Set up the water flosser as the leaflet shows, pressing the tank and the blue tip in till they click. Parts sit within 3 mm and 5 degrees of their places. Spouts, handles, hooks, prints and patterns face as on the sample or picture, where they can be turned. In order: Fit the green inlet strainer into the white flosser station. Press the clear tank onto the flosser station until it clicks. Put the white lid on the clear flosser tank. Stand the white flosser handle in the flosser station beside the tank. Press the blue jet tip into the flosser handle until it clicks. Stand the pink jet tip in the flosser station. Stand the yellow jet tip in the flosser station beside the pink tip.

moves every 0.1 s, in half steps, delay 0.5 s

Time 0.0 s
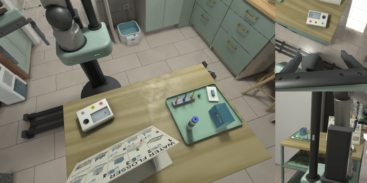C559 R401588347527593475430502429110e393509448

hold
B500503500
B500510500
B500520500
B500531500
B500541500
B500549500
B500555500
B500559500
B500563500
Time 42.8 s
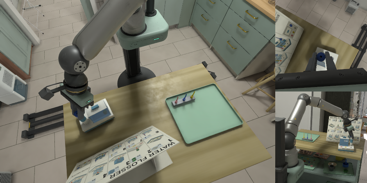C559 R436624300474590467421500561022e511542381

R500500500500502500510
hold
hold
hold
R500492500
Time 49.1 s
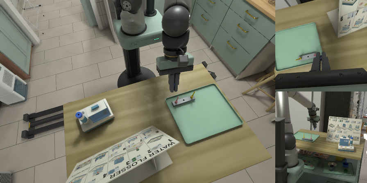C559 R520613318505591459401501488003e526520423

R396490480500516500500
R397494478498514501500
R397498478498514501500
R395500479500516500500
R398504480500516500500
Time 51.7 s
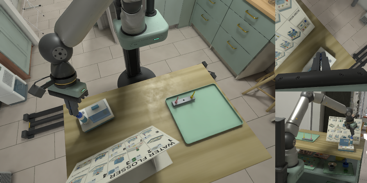C559 R436616299489591460405502531003e500534386

R503512501
R502520499
R501528497
R500532496
R501538497
R503540496
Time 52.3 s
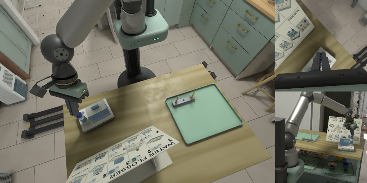C559 R436617299488591460405501531003e500534386

hold
R504530498
R504518498e506510493
R503506501
R503496501
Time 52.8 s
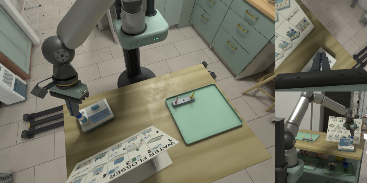C559 R436618299488590459405502531003e500534386

R502494499
hold
R500498500
hold
hold
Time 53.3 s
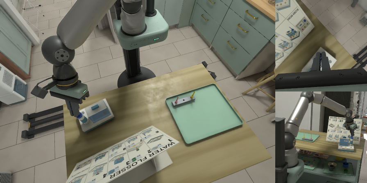C559 R436618299488591460405501531003e501534386

R500504500
R500506500500500500510
R500506500
hold
hold
R500496500
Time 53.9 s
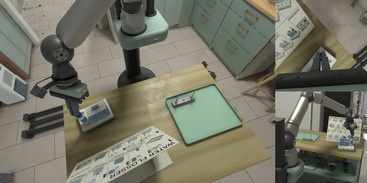C559 R437618299488591460405502531003e501534386

R500480500
R503460501
R510438502500498500500
R522428505500496500500
R558452515502490499500
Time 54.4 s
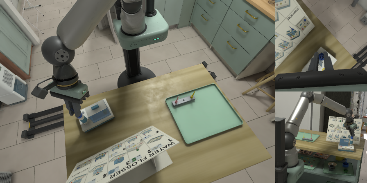C559 R437618299488591460405502531013e501534386

R593484520504482500508
R610506523504478500500
R610516523503478501500
R609520524503478501500
R610524523502478499500
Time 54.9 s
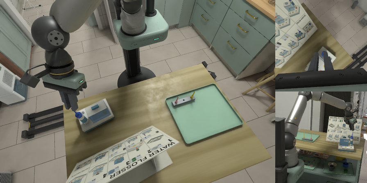C559 R443604301490591460404502527013e504529393

R609526524502478499500
R606528523502480499500e533492533
R608530522502480499500
R609532524502478499500
R606532523500478500500
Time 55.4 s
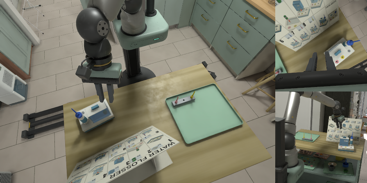C559 R473608307498592461400501507021e513522406

R606532523500480500500
R606534523500480500500
R603536522500480500500
R598538520500480500500
R588536518499482498500
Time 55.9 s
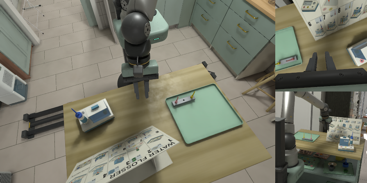C559 R503616314506592462401501487021e521521414

R560530514499488498500
R535522508500494500500
R517512503500496500500
hold
hold
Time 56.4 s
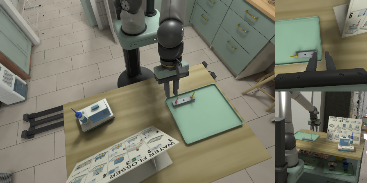C559 R530626320512592464405500469021e527523417

hold
hold
R498516501
R498534501
R500546500
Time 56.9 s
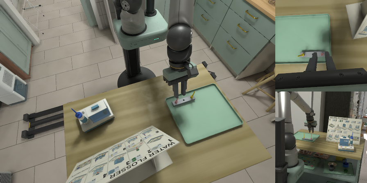C559 R535629321514592464406500465021e529523417

R500548500
R500540500
R498526501
R500510500
R500502500
hold
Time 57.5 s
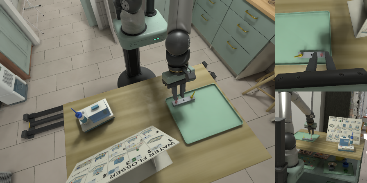C559 R535636321514592464406501465021e530526412

R500500500500500500479
hold
hold
hold
hold
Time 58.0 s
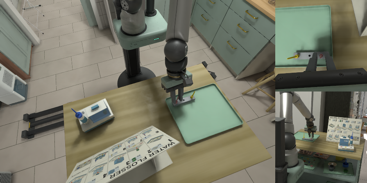C559 R534641321514592464406500465021e529527410

hold
R500488500
R496474502
R474464510500504500500
R445462519500510500500
R419464525500514500500
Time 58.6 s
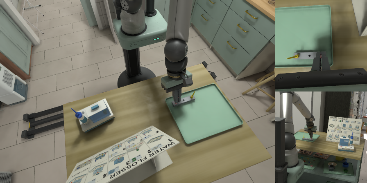C559 R534641321514592464406500465002e530527410

R404468527500514500500
R398472523500514500500
R394474519500516500500
R393478513501518502500
R393480508501516502500
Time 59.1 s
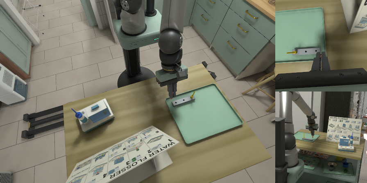C559 R524632325512592463404500471002e524521416

R392482500500516500500
R389484495500516500500
R391488489500516500500
R392492482500518500500
R393496475501518502500
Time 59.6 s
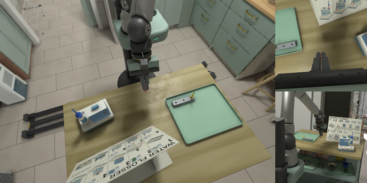C559 R495625329506592462401500486002e512515420

R397504473501516502500
R415524474500512500500
R436540477498510501500
R467542487
R490534498
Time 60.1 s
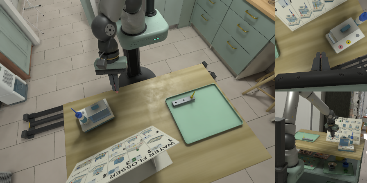C559 R465622325500592461400501502002e505517411

R498518501
R500506500
hold
hold
R500508500502500499500
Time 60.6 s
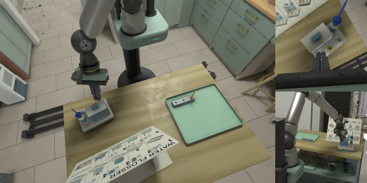C559 R450631321497592461400500509002e500523399

R501518502
R502518499
R500512500
R500512500
R500514500
R500510500
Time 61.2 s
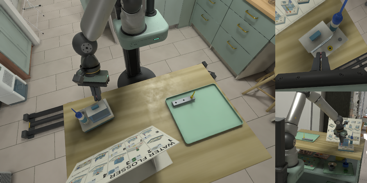C559 R450633321497592462400500509002e500525397

hold
hold
R500502500500500500511
hold
hold
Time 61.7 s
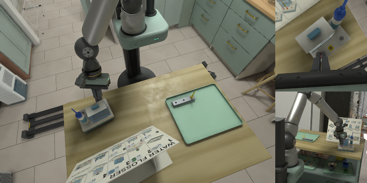C559 R450637321497592462400500509002e499526396

hold
R500490500
R500472500
R507448501e521486526
R519430502500498500500
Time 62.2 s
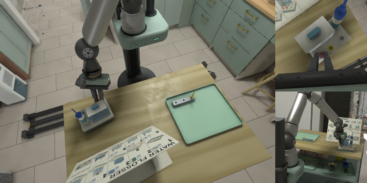C559 R450637321497592462400500509013e499526396

R547434502503492501500
R580458505503486501500
R604480504502484499513
R613490506502482499500
R613496505500482500500
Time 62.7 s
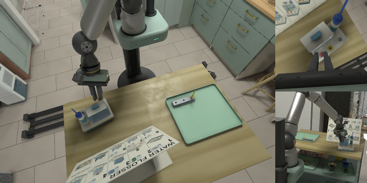C559 R452627321497592461400500509013e502522401

R611500505500482500500
R612502507500482500500
R613504506500482500500
R613506506501482497500
R611508505499480498500
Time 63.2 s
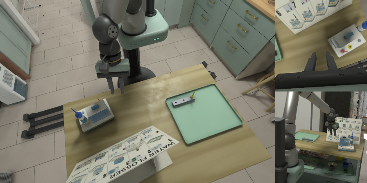C559 R479620322502593463400500493026e511518413

R611510505500480500500
R611510505500482500500
R613512505499482498500
R612514507497482499500
R609516506497482499500
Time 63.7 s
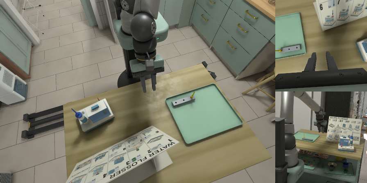C559 R513622324510593464403500474026e518517420

R600518506499484498500
R577518504499488498500
R552516502497492499500
R527510501
R509506500500498500500
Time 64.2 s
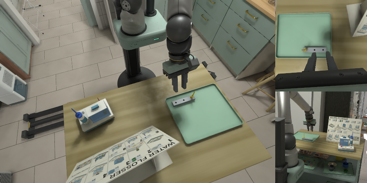C559 R541625326516592465409500459026e528521422

hold
hold
hold
R498512501
R498526501
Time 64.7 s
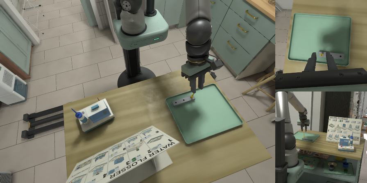C559 R553629327518592465412500453026e533524421

R497544499
R499556498
R500554500
R500542500
R498528501
R500520500
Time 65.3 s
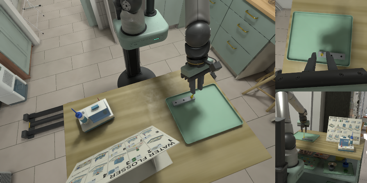C559 R553633327518592465412500453026e533525419

hold
R500502500
hold
R500500500500500500482
hold
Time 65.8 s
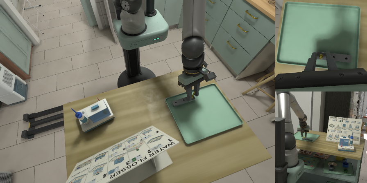C559 R553644327518592465412500453026e534529413

hold
hold
hold
hold
R500486500500500500497
